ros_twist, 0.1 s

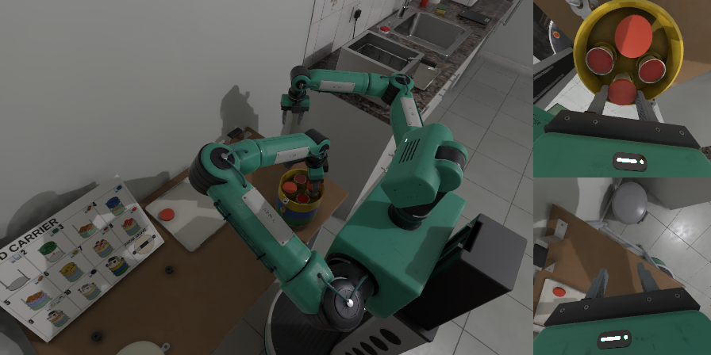R 606 -337 180, 1 0 -100, -73 -68 -1, 55. L 346 -134 172, -14 -13 -98, 68 -74 0, 50. Base. Camera 93 538 1034, 36 -52 -78, -76 -65 8

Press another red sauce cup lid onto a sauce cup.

right_twist: {linear: {x: 0.000, y: 0.000, z: 0.000}, angular: {x: 0.00, y: 0.00, z: 0.00}}
right_gripper: {position: 0.055}
left_twist: {linear: {x: 0.006, y: -0.001, z: -0.040}, angular: {x: 0.00, y: 0.00, z: 0.00}}
left_gripper: {position: 0.030}
cmd_vel: {linear: {x: 0.000, y: 0.000}, angular: {z: 0.00}}
